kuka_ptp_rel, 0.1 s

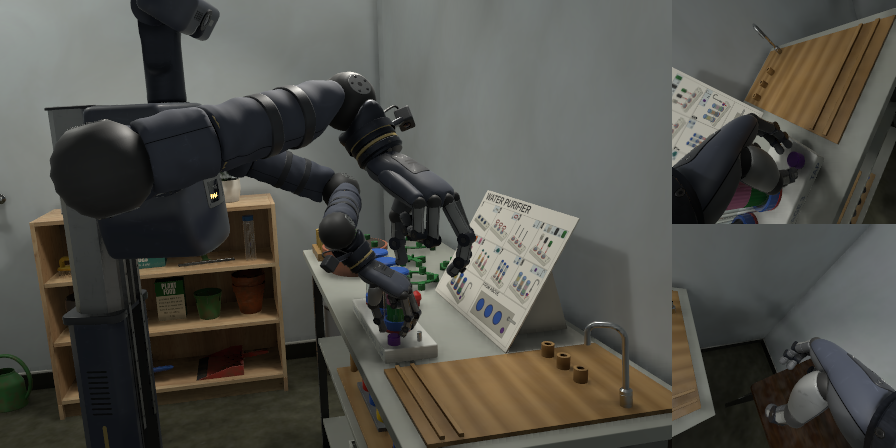R joints 103 77 -91 121 62 -93 78, 484 -397 312, 0 0 -100, 79 -61 0, 62, tips 15 8 124, 24 85 125, 7 85 125, -10 40 66, -21 39 60. L joints 64 22 -95 113 24 -84 76, 455 1 67, 4 13 -99, -95 31 0, 27, tips 15 -26 125, 25 -69 125, 7 -68 125, -10 -40 65, -22 -40 58. Torso joints 712. Base. Camera 409 -1096 502, -5 98 -20, 100 4 -5

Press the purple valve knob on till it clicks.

R: PTP_REL {A1 0.02, A2 0.01, A3 0.01, A4 0.07, A5 0.00, A6 -0.05, A7 0.04}
L: PTP_REL {A1 -0.53, A2 0.04, A3 -0.33, A4 -0.21, A5 -0.69, A6 0.31, A7 0.20}
L: GRIP(29.7)
L: SET_index({index_x 0.1, index_y 1.4, index_z 0.3})
L: SET_little({little_x -0.1, little_y 1.1, little_z 0.1})
